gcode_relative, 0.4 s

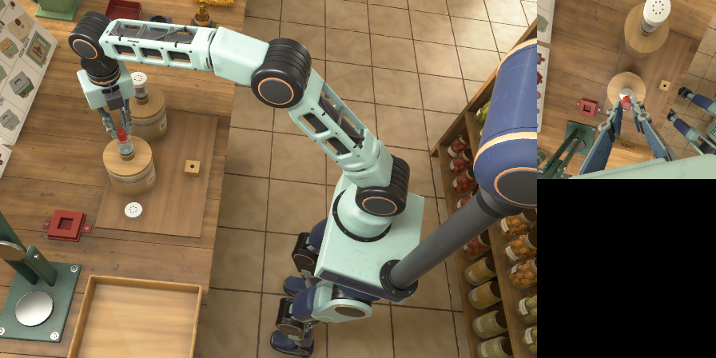R 646 18 258, 0 0 -100, -70 -71 1, 20. Base. Camera 235 551 1147, 4 -51 -86, -95 -28 12

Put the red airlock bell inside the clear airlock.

G91 G1 X0.0 Y0.1 Z-11.4 A0.0 B0.0 C0.0 S0.0
